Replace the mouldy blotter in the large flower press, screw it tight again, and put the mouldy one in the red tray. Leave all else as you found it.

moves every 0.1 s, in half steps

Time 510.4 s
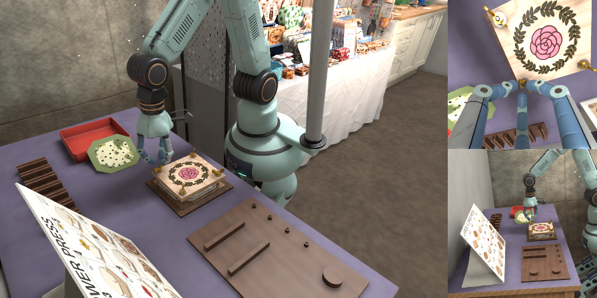C533 R455618414500600500482500402018t500483646i514508646m486508646e504503465

R487500490
R495500495500502502500
R500500500
hold
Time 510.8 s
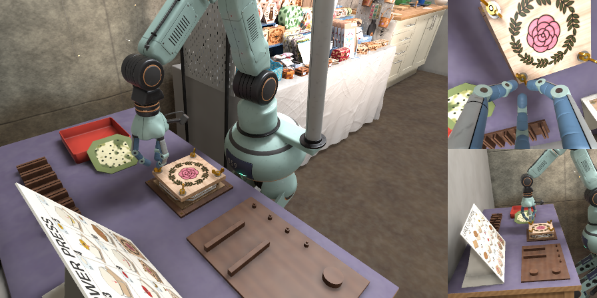C533 R453618413499600500480500402019t500482646i515509646m485509646e503504464

hold
hold
R500510500500496500500
R500522498500490498500
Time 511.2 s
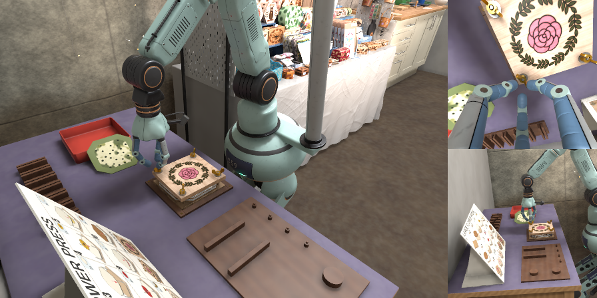C533 R453620413499600500482500402019t500482646i515509646m485509646e502504464

R500524498500488498500
R502520498500490500500
R502510500
hold
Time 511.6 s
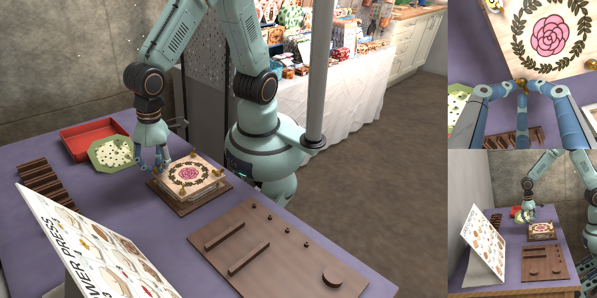C533 R454623412500600500488500401019t500482646i515509646m485509646e501505462

hold
R498502502498534500500
R497504504498564500500
R499502506500556500500
